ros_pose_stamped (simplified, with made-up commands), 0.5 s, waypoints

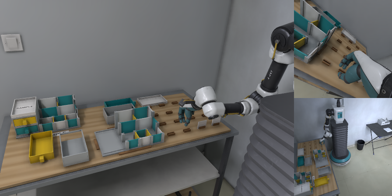R 279 -396 101, 0 -2 -100, 3 -100 2, 16, tips 15 31 124, 24 62 126, 6 62 125, -10 41 66, -22 39 59. Base. Camera 797 409 692, -32 -84 -44, -94 35 3
pose: {position: {x: 0.2795, y: -0.3956, z: 0.1010}, orientation: {x: 1.000, y: 0.014, z: 0.002, w: 0.012}}
gripper: {position: 0.0162}
thumb: {thumb_x: 0.0150, thumb_y: 0.0313, thumb_z: 0.1243}
index: {index_x: 0.0240, index_y: 0.0625, index_z: 0.1256}
middle: {middle_x: 0.0063, middle_y: 0.0625, middle_z: 0.1254}
ring: {ring_x: -0.0099, ring_y: 0.0406, ring_z: 0.0656}
little: {little_x: -0.0217, little_y: 0.0393, little_z: 0.0594}
base: {forward: 0.0000, left: 0.0000, turn_left: 0.000}

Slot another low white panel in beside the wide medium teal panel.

pose: {position: {x: 0.1461, y: -0.4301, z: 0.0849}, orientation: {x: 1.000, y: 0.022, z: 0.000, w: 0.003}}
thumb: {thumb_x: 0.0149, thumb_y: 0.0314, thumb_z: 0.1243}
index: {index_x: 0.0240, index_y: 0.0626, index_z: 0.1256}
middle: {middle_x: 0.0063, middle_y: 0.0624, middle_z: 0.1253}
ring: {ring_x: -0.0099, ring_y: 0.0406, ring_z: 0.0657}
little: {little_x: -0.0214, little_y: 0.0392, little_z: 0.0589}
